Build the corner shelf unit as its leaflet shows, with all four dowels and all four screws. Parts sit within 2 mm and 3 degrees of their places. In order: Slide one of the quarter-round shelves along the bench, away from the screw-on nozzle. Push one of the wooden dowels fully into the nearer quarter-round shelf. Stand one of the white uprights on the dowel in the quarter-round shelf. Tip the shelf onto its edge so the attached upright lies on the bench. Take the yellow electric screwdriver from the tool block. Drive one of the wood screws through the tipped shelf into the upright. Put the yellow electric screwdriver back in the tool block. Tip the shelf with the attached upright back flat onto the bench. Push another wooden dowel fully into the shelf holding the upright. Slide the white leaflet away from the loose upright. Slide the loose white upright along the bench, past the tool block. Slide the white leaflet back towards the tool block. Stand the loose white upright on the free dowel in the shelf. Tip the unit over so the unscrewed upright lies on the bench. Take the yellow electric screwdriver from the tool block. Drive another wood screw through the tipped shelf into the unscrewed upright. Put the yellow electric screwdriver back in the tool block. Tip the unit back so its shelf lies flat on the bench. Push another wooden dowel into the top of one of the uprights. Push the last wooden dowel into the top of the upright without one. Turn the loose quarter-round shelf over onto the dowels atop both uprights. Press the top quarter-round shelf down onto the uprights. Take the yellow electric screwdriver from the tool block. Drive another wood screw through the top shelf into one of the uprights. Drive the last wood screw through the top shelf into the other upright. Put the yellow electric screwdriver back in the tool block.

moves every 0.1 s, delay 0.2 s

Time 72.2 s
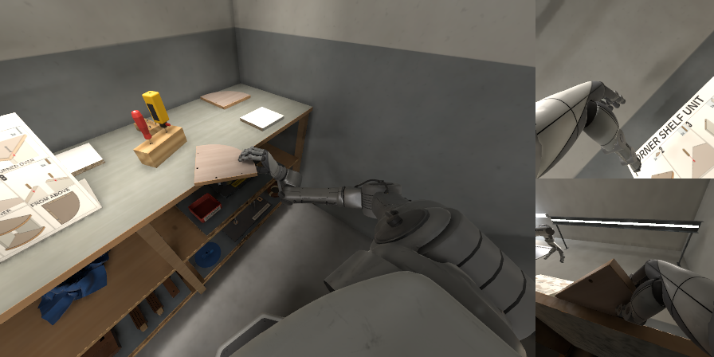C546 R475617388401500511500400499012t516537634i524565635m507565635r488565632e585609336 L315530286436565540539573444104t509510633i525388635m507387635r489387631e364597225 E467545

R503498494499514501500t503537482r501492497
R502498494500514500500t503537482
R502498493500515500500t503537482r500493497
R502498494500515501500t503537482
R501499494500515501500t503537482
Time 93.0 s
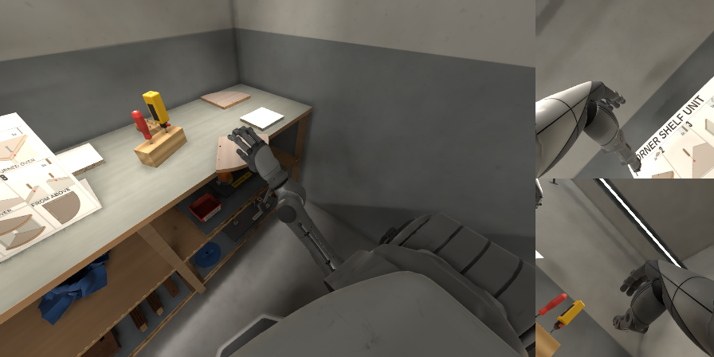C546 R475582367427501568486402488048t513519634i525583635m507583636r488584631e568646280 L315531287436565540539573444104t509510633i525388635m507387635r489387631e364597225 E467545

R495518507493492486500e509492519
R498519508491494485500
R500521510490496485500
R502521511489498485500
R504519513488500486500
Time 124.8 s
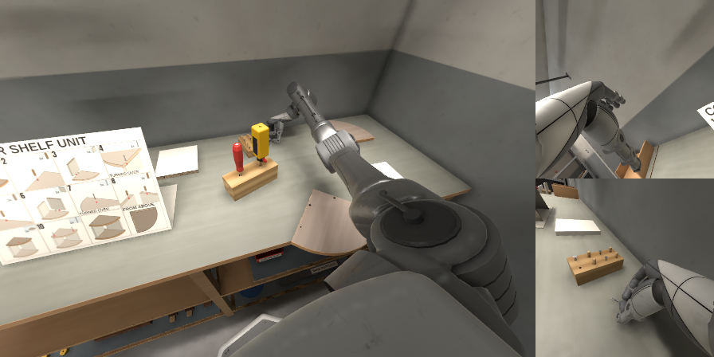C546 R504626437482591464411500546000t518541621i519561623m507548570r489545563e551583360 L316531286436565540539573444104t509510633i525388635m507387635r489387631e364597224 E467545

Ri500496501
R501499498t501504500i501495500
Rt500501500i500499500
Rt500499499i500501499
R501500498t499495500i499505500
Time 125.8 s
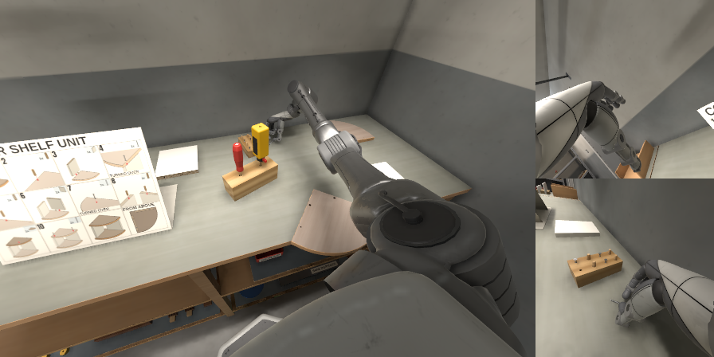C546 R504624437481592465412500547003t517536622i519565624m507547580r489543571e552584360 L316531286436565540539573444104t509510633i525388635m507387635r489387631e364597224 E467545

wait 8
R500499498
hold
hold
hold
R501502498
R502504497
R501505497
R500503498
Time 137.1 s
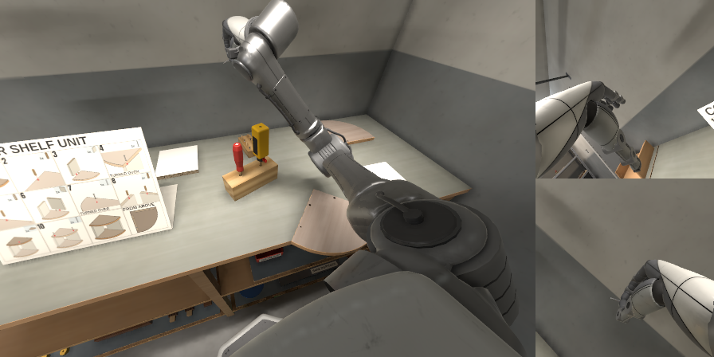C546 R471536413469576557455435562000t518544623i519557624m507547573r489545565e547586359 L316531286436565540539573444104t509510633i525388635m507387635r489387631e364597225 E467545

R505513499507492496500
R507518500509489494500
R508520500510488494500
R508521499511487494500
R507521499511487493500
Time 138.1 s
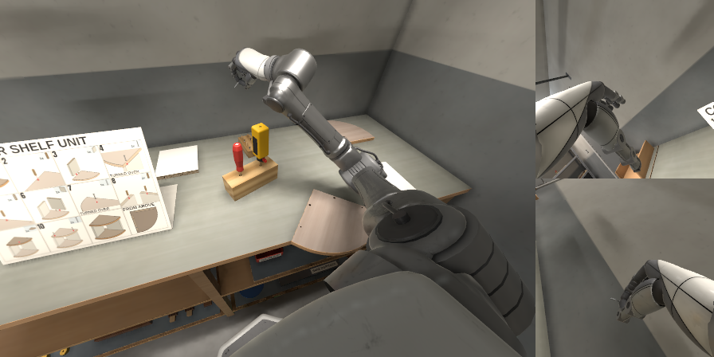C546 R476553414461564566427435520000t519544623i520557624m507547573r489545565e571596351 L316531286436565540539573444104t509510633i525388635m507387635r489387631e364597225 E467545

R507521500510487493500r500501498
R506521500510487493500t501506498
R506521500511487493500
R507520500511486493500i501495498
R507520500510486493500i501495497
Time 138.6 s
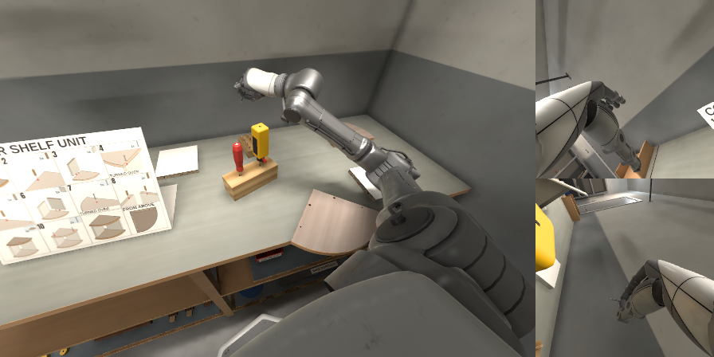C546 R478564414452557567418444489000t518544623i520557624m507547570r489546562e588592346 L316531286436565540539573444104t509510633i525388635m507387635r489387631e364597225 E467545

R507520500509487493500e521462500
R508520500510487493500i501494497
R507520500510487493500
R507520500510487492500
R506520499510486492500
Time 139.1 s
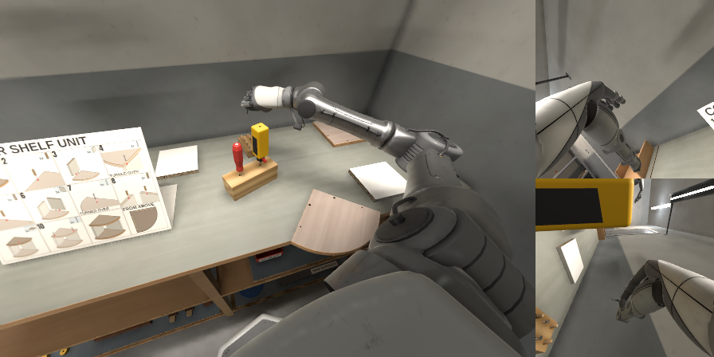C546 R482576415443550565418460460000t519544623i520557624m507547570r489546562e602574344 L316531286436565540539573444104t509510633i525388635m507387635r489387631e364597225 E467545

R506520499510486493500
R506520500511487493500
R506521500511487492500e489510504
R505523500510487492500
R505527500509488493500
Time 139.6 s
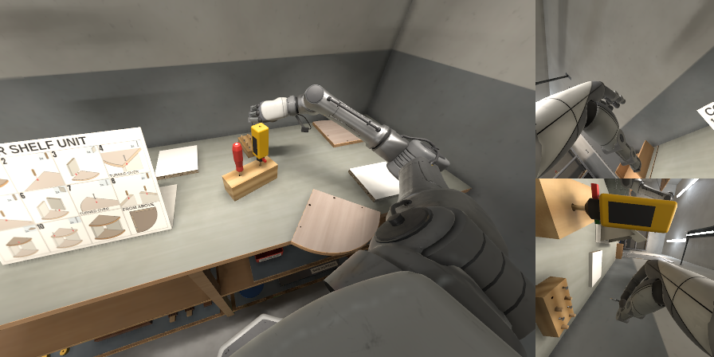C546 R485587415434546560427480435000t519544623i520557624m507547570r489546562e599581344 L316531286436565540539573444104t509510633i525388635m507387635r489387631e364597225 E467545

R504534500507491495500
R503538500505494496500
R502533499t501505498i500495498
R501522499t501504498i500497498m500500501r500499501
R501510499500500500500m500500502r500499502
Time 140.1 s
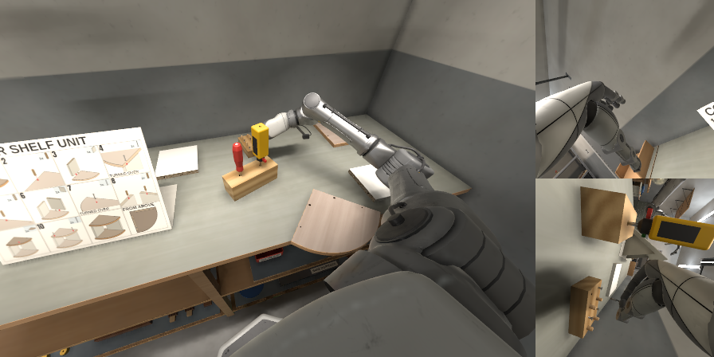C546 R486606415428544554439497421000t519544623i520557624m507547570r489546562e593590344 L316531286436565540539573444104t509510633i525388635m507387635r489387631e364597225 E467545

R500503499
Rm499500502
hold
R500499499
R500503500e497499502
R499508501
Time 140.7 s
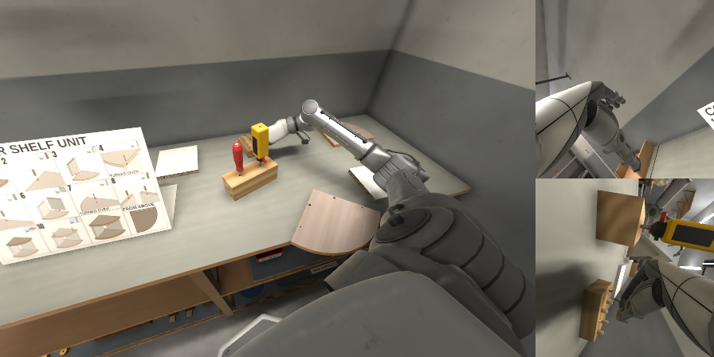C546 R487609415428544554439497421000t519544623i519557624m507547572r489545564e593592343 L316531286436565540539573444104t509510633i525388635m507387635r489387631e364597225 E467545

R499506501
R500502500
hold
hold
R500500499
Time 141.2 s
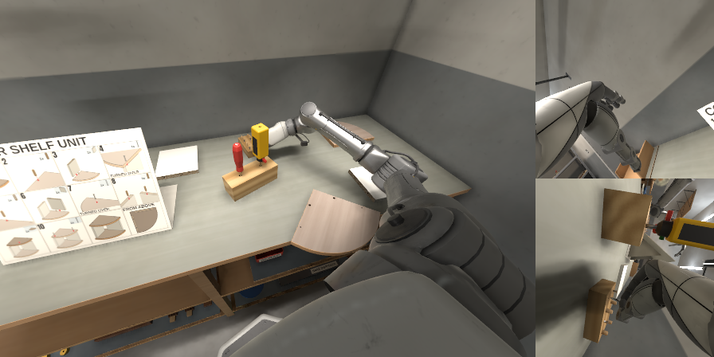C546 R486611416428544554439497421000t519544623i519557624m507547572r489545564e592592343 L316531286436565540539573444104t509510633i525388635m507387635r489387631e364598225 E467545

R500500500
R500501500
R500502499
R500503499
R501502499
R501501499
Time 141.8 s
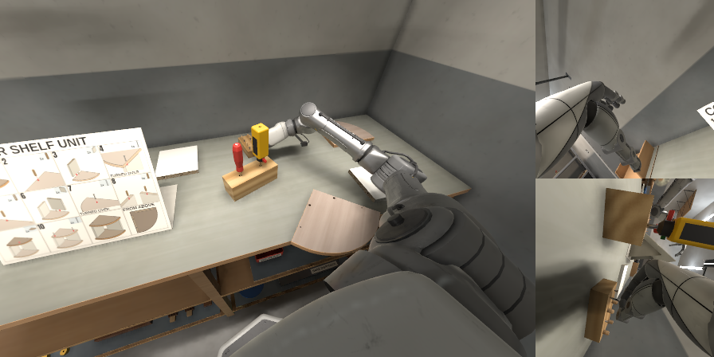C546 R486613416428545554439497421000t519544623i519557624m507547572r489545564e591593343 L316531286436565540539573444104t509510633i525388635m507387635r489387631e364598225 E467545

hold
hold
hold
R500500499
R500502499
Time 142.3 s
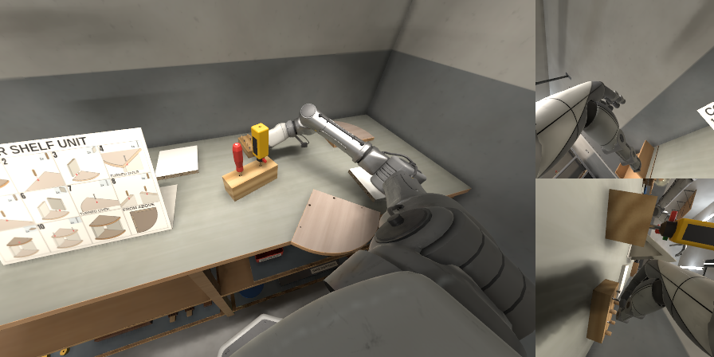C546 R486613416428545554439497421000t519544623i519557624m507547572r489545564e591593343 L316531286436565540539573444104t509510633i525388635m507387635r489387631e364598225 E467545

R500503499
R500502499
R500501499
R501501499
hold
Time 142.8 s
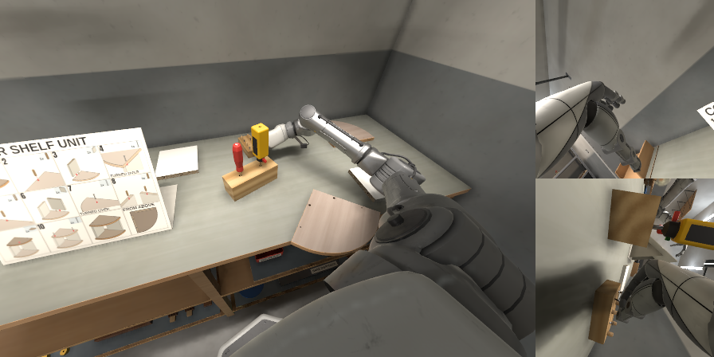C546 R486615416428545554439497421000t519544623i519557624m507547572r489545564e591594343 L316531286436565540539573444104t509510633i525388635m507387635r489387631e364598225 E467545

hold
hold
hold
hold
Rt500502499i500498499
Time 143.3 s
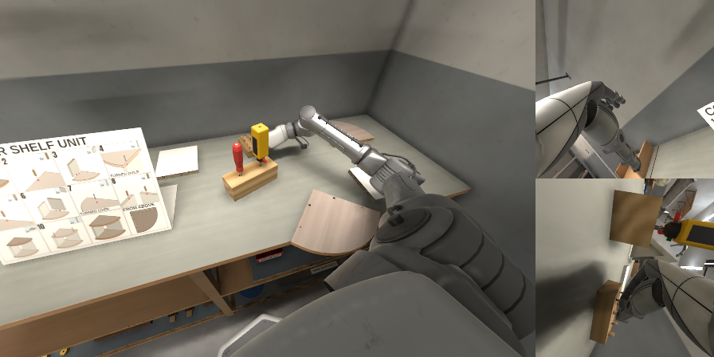C546 R486615416428545554439497421000t519544623i519557624m507547572r489545564e591594343 L316531286436565540539573444104t509510633i525388635m507387635r489387631e364598225 E467545

R500499499t500501500i500499500
Rt500499500i500501500
hold
Rt500498500i500502500
Rt499496500i499504500m500500502r500499503
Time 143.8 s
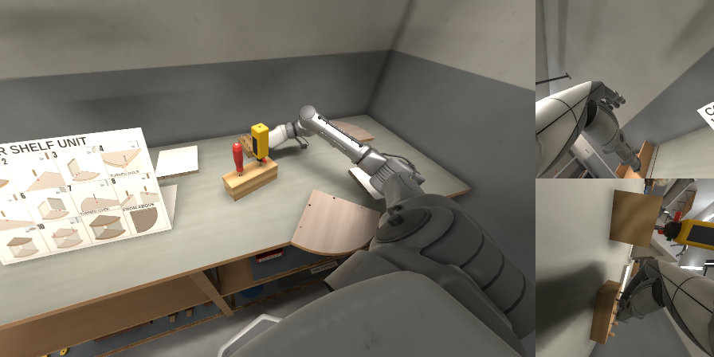C546 R486615416428545554439497421000t518544623i519557624m507547572r489545564e591594343 L316531286436565540539573444104t509510633i525388635m507387635r489387631e364598225 E467545

Rt499493500i499507500m500499504r500499505
Rt499493499i499507499m500498504r500499505
Rm500499504r500499504
Ri500502500
Rm500501502
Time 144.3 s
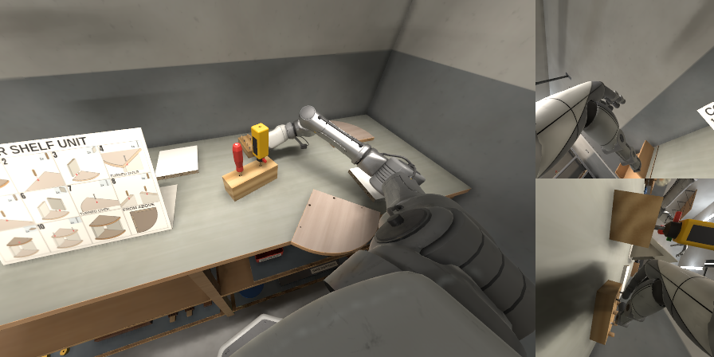C546 R486615416428545554439497421002t517537623i519564624m507546576r489544569e591594343 L316531286436565540539573444104t509510633i525388635m507387635r489387631e364598225 E467545

Rm500501502r500500501
hold
hold
R505495495
R509491492
R513486489
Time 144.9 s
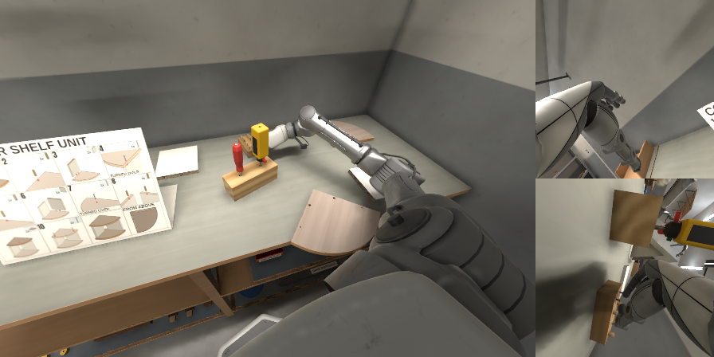C546 R486615416428545554439497421005t517535622i519567624m507547580r489543571e591594343 L316531286436565540539573444104t509510633i525388635m507387635r489387631e364598225 E467545

R515482488
R513472489e516483498
R509464492
R506460494
R505463495
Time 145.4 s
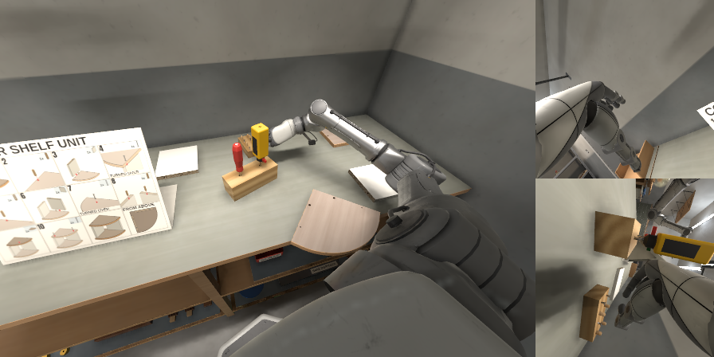C546 R493603411429544554438497421005t517535622i519567624m507547580r489543571e601587340 L316531286436565540539573444104t509510633i525388635m507387635r489387631e364597225 E467545

R504470496
R503479497
R501489498
hold
hold
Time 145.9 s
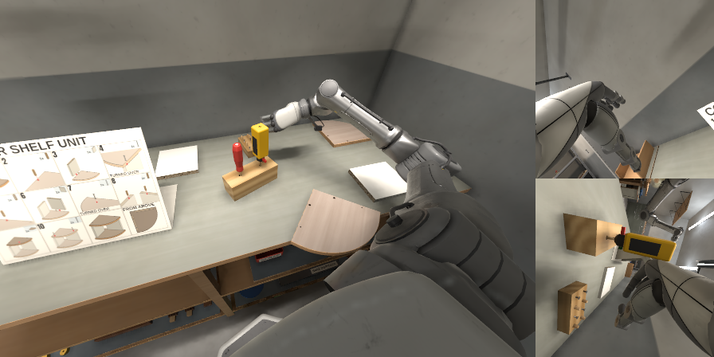C546 R495590409429545554438497421005t517535622i519567624m507547580r489543571e603581341 L316531286435565540539573444104t509510633i525388635m507387635r489387631e364597225 E467545

hold
R501499499e500497501
R501495499e500492502 L500495498e500496501
R500487499e498487502 L500487498e500488501
R500478498e497482502 L500479499e500480501
R500473498e498478502 L501473499e499475502
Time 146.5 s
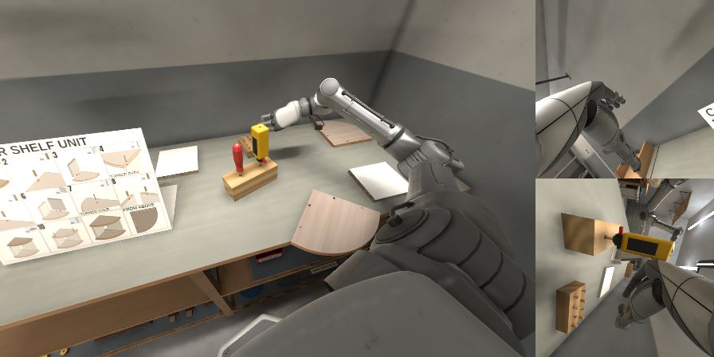C546 R495589409429545554439497421005t517535622i519567624m507547580r489543571e604579341 L315530286436565540539573444104t509510633i525388635m507387635r489387631e364597225 E467545

R501473499e498478502 L501473498e499475502
R500475499e497479502 L500475498e499477502
R500479499e497480502 L500479499e501480501
R500480499e498480501 L500480499e501481500
R500482499e498482501 L500483498e502484499
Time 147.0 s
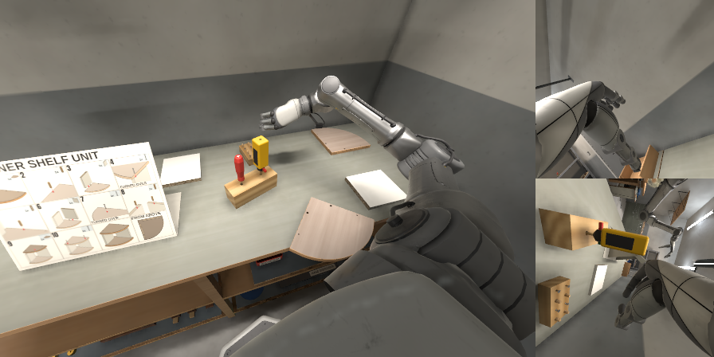C546 R495587409428545554439497421005t517535622i519567624m507547580r489543571e604580341 L316528286436565540539573444104t509510633i525388635m507387635r489387631e363597225 E467545

R500489498e498488501 L500489498e503490499
hold
R500499499
hold
hold
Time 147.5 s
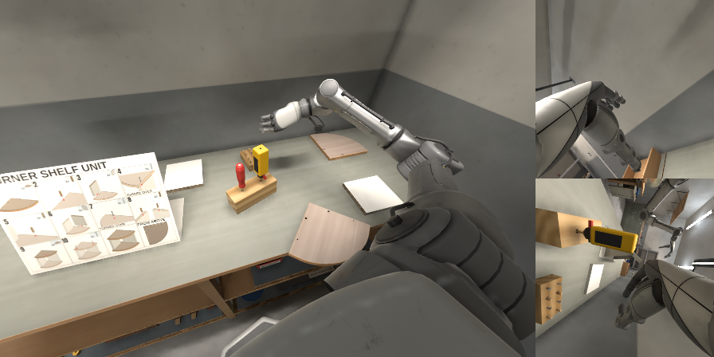C546 R495590409428545554439497421005t517535622i519567624m507547580r489543571e604580341 L315531286435565540539573444104t509510633i525388635m507387635r489387631e364597225 E467545

R500498499499501499500i499500500
R498497500496503498500t500498500i500501500
R494495502491506496500
R491494503488509494500i500501500
R489494503486510493500
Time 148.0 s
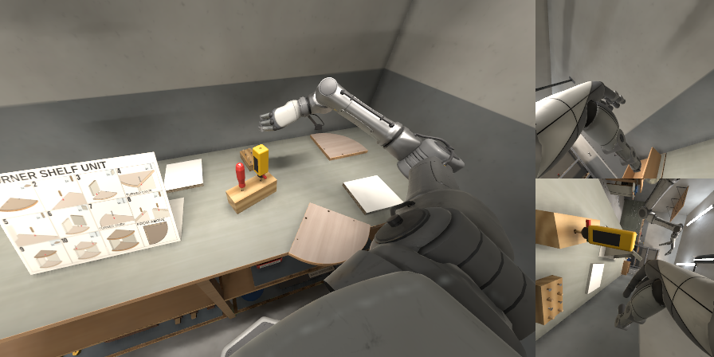C546 R494589410431548554436494423006t517534622i518567624m507547580r489543571e603578341 L316530286435565540539573444104t509510633i525388635m507387635r489387631e364597225 E467545

R489494503486510493500
R490493504486511493500
R490493505486511493500
R490494505486510493500
R489495505486510493500
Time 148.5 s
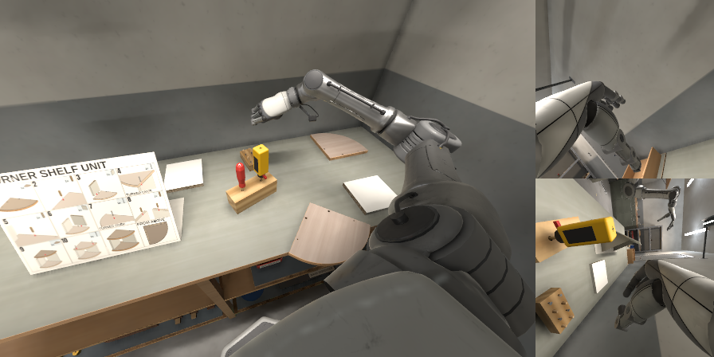C546 R489588412449570550422486439008t517533622i518568624m507547580r489543571e599569347 L316530286435565540539573444104t509510633i525388635m507387635r489387631e364597225 E467545

R489495504486511494500
R490496504486511494500
R490497505486510493500
R490499506485510493500
R489500505485511493500
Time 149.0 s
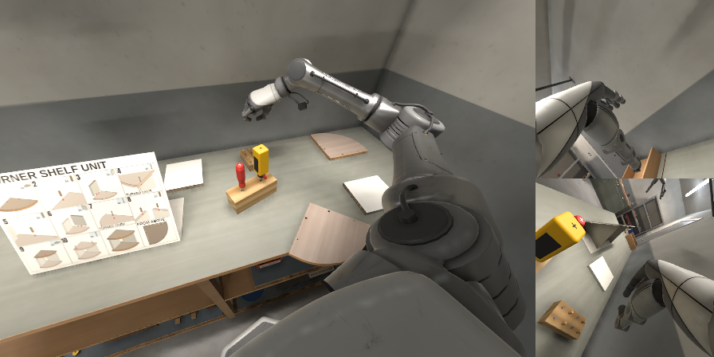C546 R485587415467587537410483460008t517533622i518568624m507547580r489543571e590563354 L316530286435565540539573444104t509510633i525388635m507387635r489387631e364597225 E467545

R489503506486511493500e474492512
R490506506487510493500
R490511505486510493500
R490518505486510493500
R491529505488509494500
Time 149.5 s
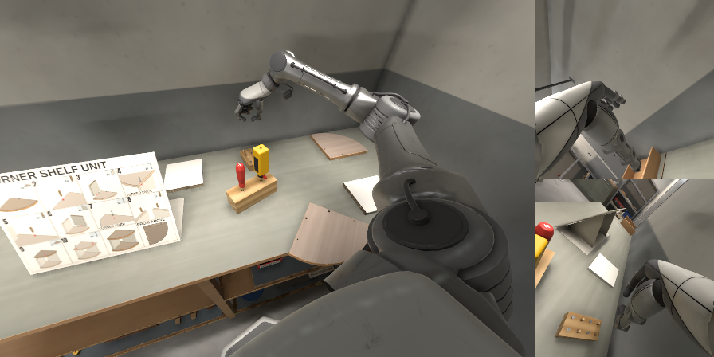C546 R480590418485598516402488482008t517533622i518568624m507547580r489543571e577559360 L316530286435565540539573444104t509510633i525388635m507387635r489387631e364597225 E467545

R493540504491507496500
R497549502495505497500
R500552500
R502552499
R501548499e494522496
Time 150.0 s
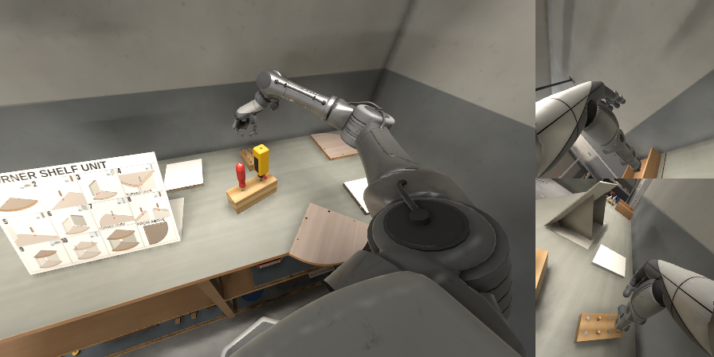C546 R476610419495600499400495497008t517533622i518568624m507547580r489543571e567565362 L316530286436565540539573444104t509510633i525388635m507387635r489387631e364597224 E467545

R501537499e493516498
R500525499e494512498
R500512499
hold
hold
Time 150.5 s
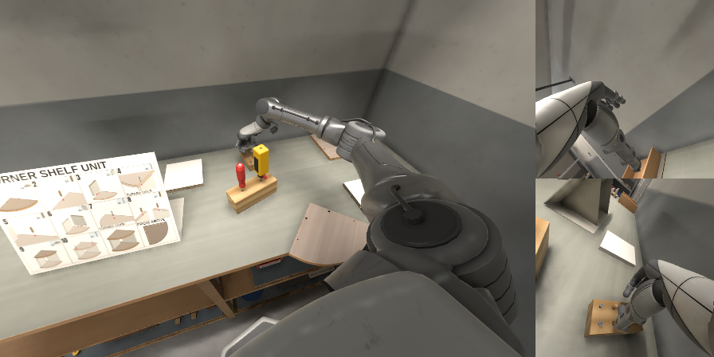C546 R476630419495600500400495497008t517533622i518568624m507547580r489543571e565575361 L316530286436565540539573444104t509510633i525388635m507387635r489387631e364597224 E467545

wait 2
R501504498500500501500
R501510497
R500512498
R500510499
R500509499
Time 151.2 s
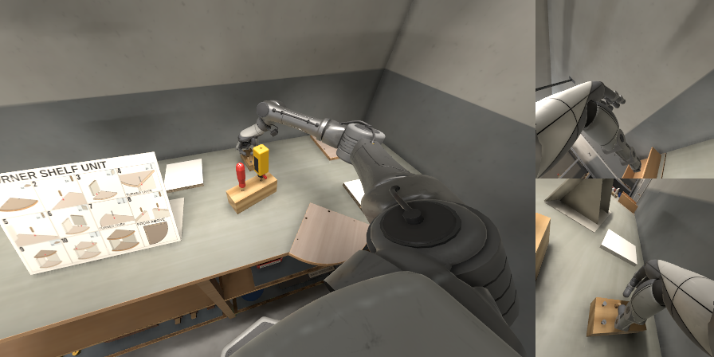C546 R476633419494600500400494497008t517533622i518568624m507547580r489543571e565578360 L316530286436565540539573444104t509510633i525388635m507387635r489387631e364597225 E467545

R501507499
R501504499
R501502499
hold
R500500499
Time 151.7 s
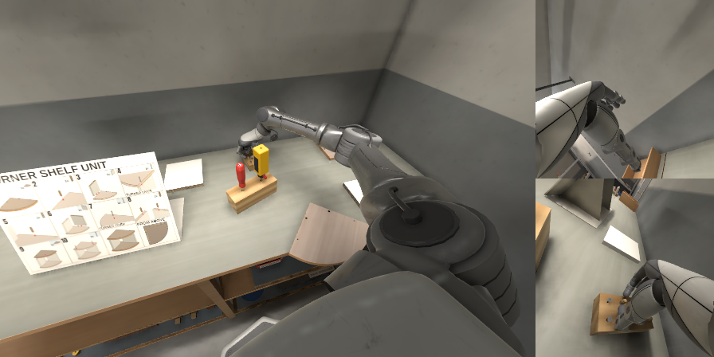C546 R476638419494600500400494497008t517533622i518568624m507547580r489543571e564580360 L316530286436565540539573444104t509510633i525388635m507387635r489387631e364597225 E467545

hold
hold
Rt500501501i500498500
Rt501504501i501495500
hold
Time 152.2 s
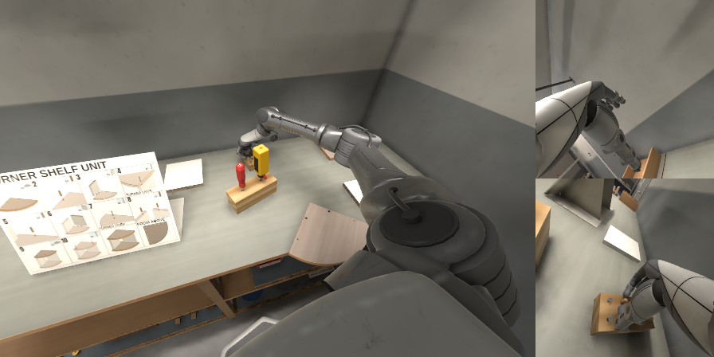C546 R476638419494600500400494497008t517533622i518568624m507547580r489543571e564580360 L316530286436565540539573444104t509510633i525388635m507387635r489387631e364597225 E467545

Rt501505500i500494500
Rt501506500i500495500
Rt501506500i500495500
Rt501506500i501494500
Rt500502499i500496498
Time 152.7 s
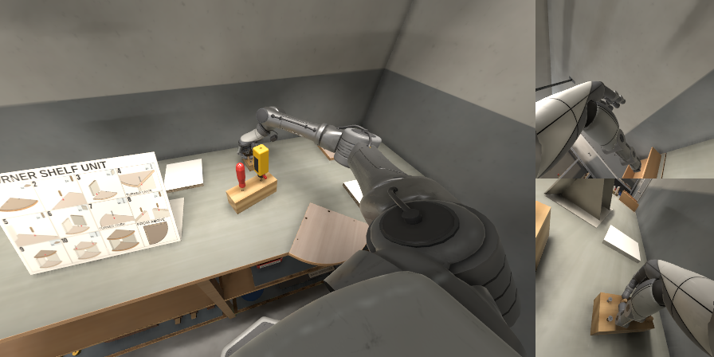C546 R476638419494600500400494497000t518539623i519561624m507547580r489543571e564580360 L316530286436565540539573444104t509510633i525388635m507387635r489387631e364597225 E467545

Rt500505497i501494496m500500497r500500497
Rt500506497i501494496
Rt501508497i502493497m500500496r500500497
Rt501506498i501495498m500500497r500500497
Rt500504499i500496499m500500497r500500497
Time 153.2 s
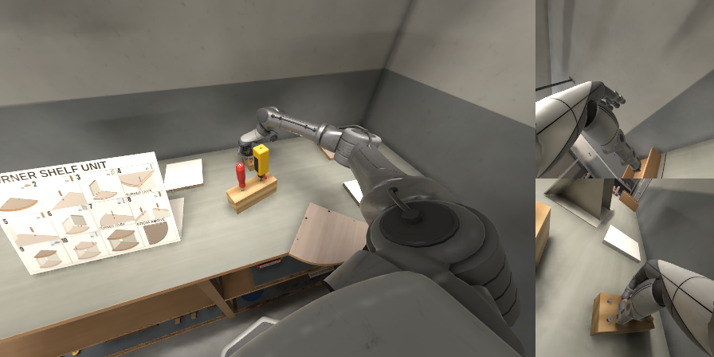C546 R476638419494600500400494497000t518540622i519560624m507547578r489543569e564580360 L316530286436565540539573444104t509510633i525388635m507387635r489387631e364597225 E467545

Rm500500497
Rm500501498r500501498
hold
hold
R501493499
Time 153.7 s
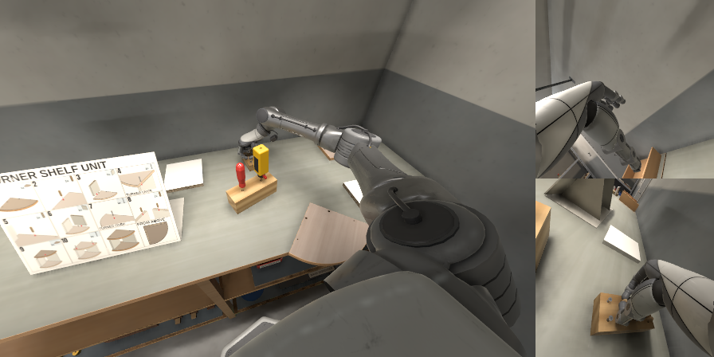C546 R476638419494600500400494497000t518540623i519560624m507547573r489544565e564580360 L316530286436565540539573444104t509510633i525388635m507387635r489387631e364597225 E467545

R501486499
R501479499
R501474498
R500464498
R500455499
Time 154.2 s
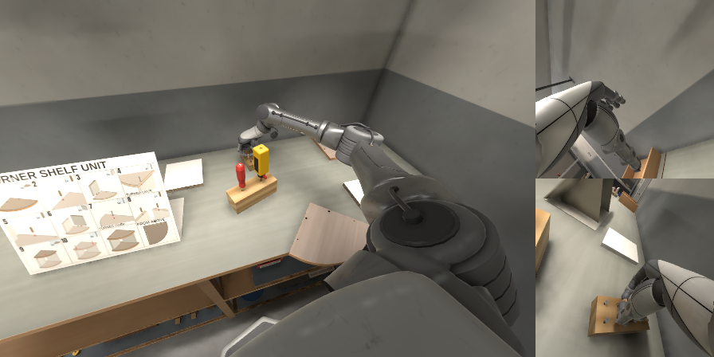C546 R476632419494600500400494497000t518540623i519560625m507548573r489544565e566577360 L316530286436565540539573444104t509510633i525388635m507387635r489387631e364597224 E467545

R501449499e500475506
R501448498e499473506
R501448499e497475505
R500448499e494477505
R500450499e494477504
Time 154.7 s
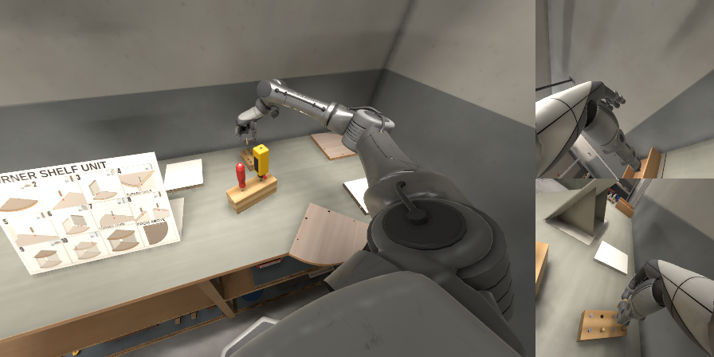C546 R476608419494600500400494497000t518540623i519560625m507548573r489544565e568564362 L316531286436565540539573444104t509510633i525388635m507387635r489387631e364597224 E467545

R501454498
R501463499
R501475499
R500488499
hold
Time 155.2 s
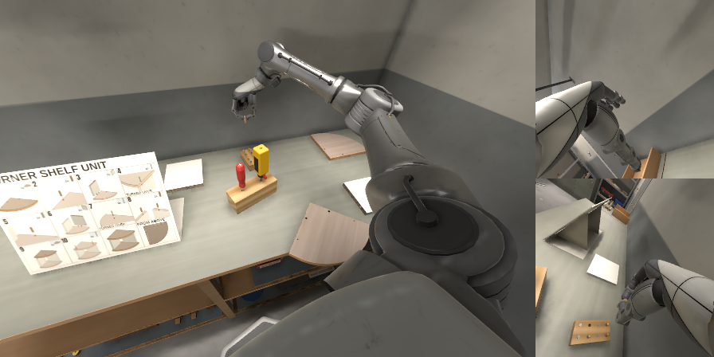C546 R476586419494600500400494497000t518540623i519560625m507548573r489544565e567555364 L316530286436565540539573444104t509510633i525388635m507387635r489387631e364597225 E467545

hold
hold
R501499498 B500500499
B500500490
B500500474
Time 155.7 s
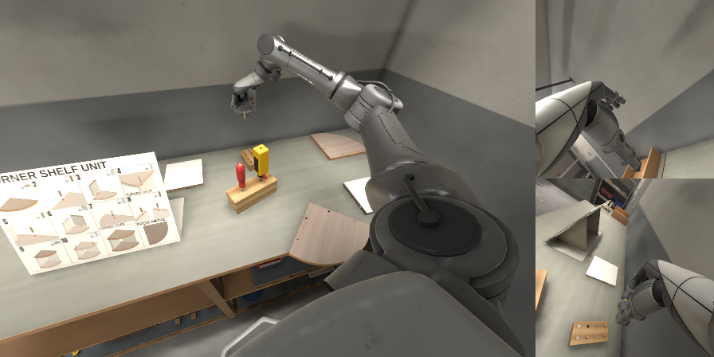C546 R476583419494600500400494497000t518540623i519560625m507548573r489544565e566554364 L316530286436565540539573444104t509510633i525388635m507387635r489387631e364597224 E467545

B499500456
B499501444
B499501439
B499500440
B499500447
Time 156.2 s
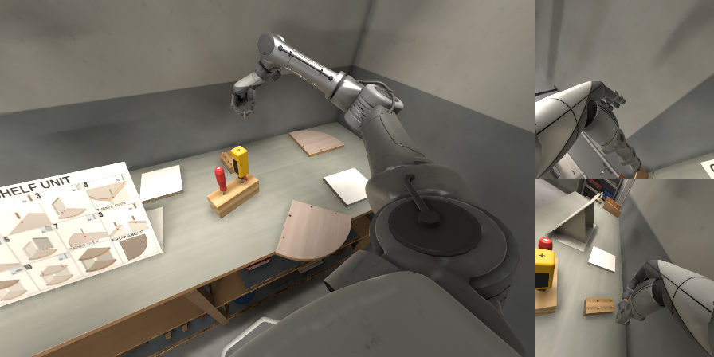C546 R476583419494600500400494497000t518540623i519560625m507548573r489544565e563554365 L316530286436565540539573444104t509510633i525388635m507387635r489387631e364597221 E467545

B500500462
B500500480
hold
hold
hold
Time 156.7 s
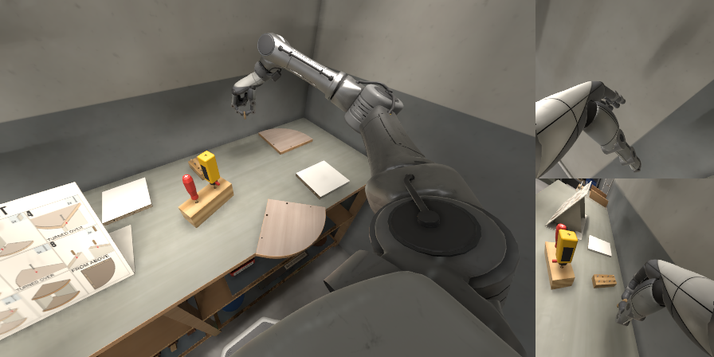C546 R476583419493600500400493497000t518540623i519560625m507548573r489544565e566554364 L316530286435565539539573444104t509510633i525388635m507387635r489387631e364597224 E467545

hold
hold
R504501490500497500500
R506503480500493500500
R510505467500489500500
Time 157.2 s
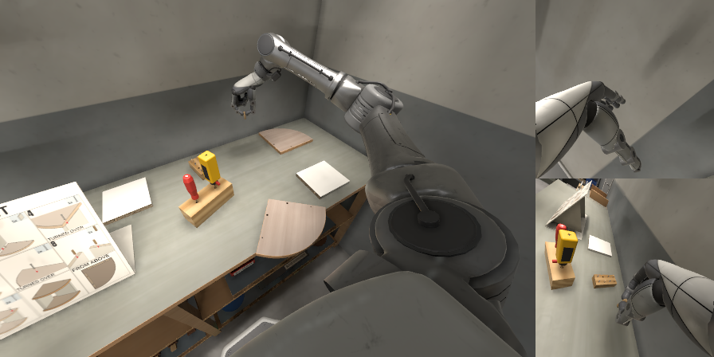C546 R476583418494600500400494496000t518540623i519560625m507548573r489544565e566554364 L316530286436565540539573444104t509510633i525388635m507387635r489387631e364597224 E467545

R513506457500486500500
R515507451500484500500t500505498i501494497
R516508449499482500500t500506498m500500499r500501499
R516508448499482500500t500506498i501493496m500500498e522501491
R515509448499482500500t500507498m500500497r500501498
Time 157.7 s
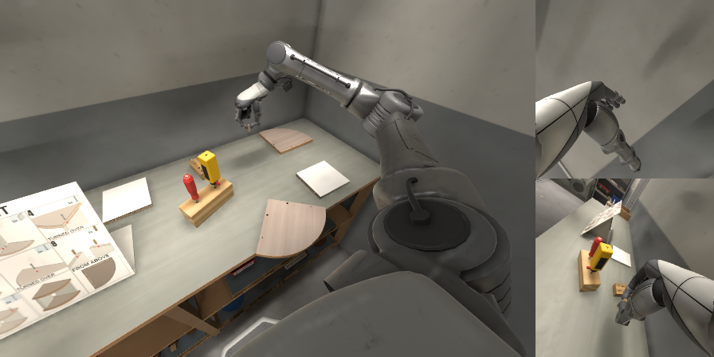C546 R482587398494600500404494473000t518540623i519560624m507548573r489544565e577556360 L316530286436565540539573444104t509510633i525388635m507387635r489387631e364597225 E467545

R515509448499482500500t500507498r500501498
R516509448499481500500t500507498m500501498r500501497
R516509448499481500500t500507498m500501498
R516510448498482499500
R515515450498483499500e510502494
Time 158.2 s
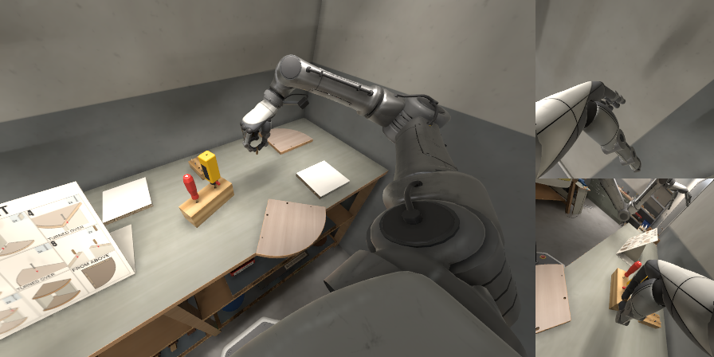C546 R491592371494600498418494443000t518540623i519559624m507548569r489546561e590557355 L316530286436565540539573444104t509510633i525388635m507387635r489387631e364597225 E467545

R513522453499484500500
R511533462499487500500
R509542471499490500500
R505549483499494500500t500506498i501494497
R502552492t500505498m500500501r500500501
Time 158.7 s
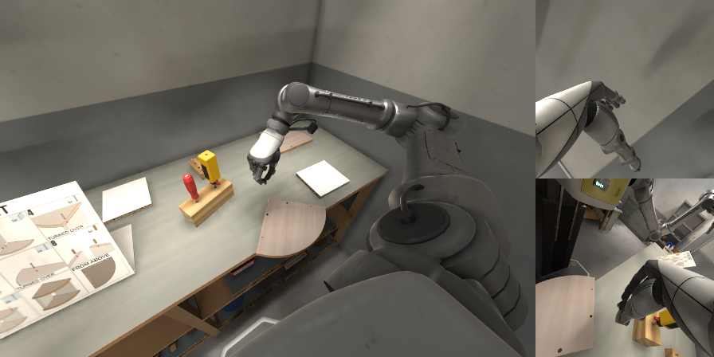C546 R498604348496600496437494423000t518541623i519559624m507549568r489546561e597559351 L316530286436565540539573444104t509510633i525388635m507387635r489387631e364597225 E467545

R501551497500499500500t500505498i501495498m500499502r500499502
R501547498t500506498
R501536498t500506498i501494497
R501524499t500507498i501493497
R501511499t500507497m500501499r500501499
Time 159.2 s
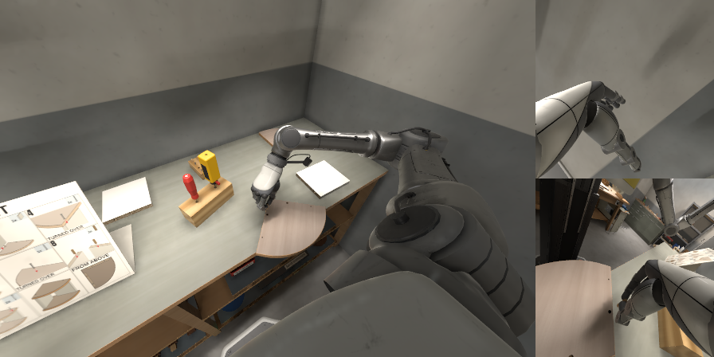C546 R499631345496600495440493420000t518540623i519560624m507548570r489545562e596573348 L316530286436565540539573444104t509510633i525388635m507387635r489387631e364597225 E467545

R500503499t500505498i501495497
Rt500504499i501496498m500500501r500500501
Rt500504499m500499503r500499502
Rt500504499r500499503
R501503500t500504498m500500502
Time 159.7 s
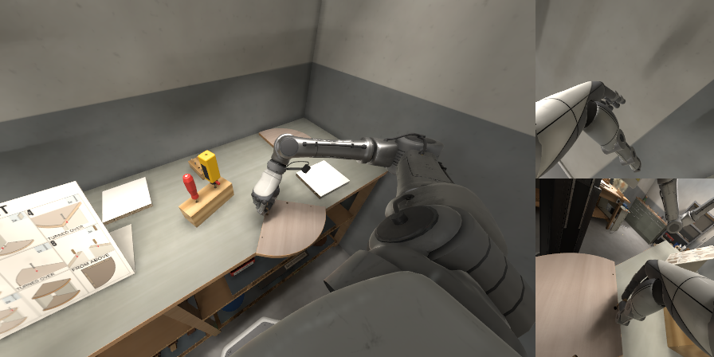C546 R498636345496600495440494420000t518540623i519560624m507548570r489546562e596577347 L316530286436565540539573444104t509510633i525388635m507387635r489387631e364597225 E467545

R502506501
R501505500
hold
hold
hold
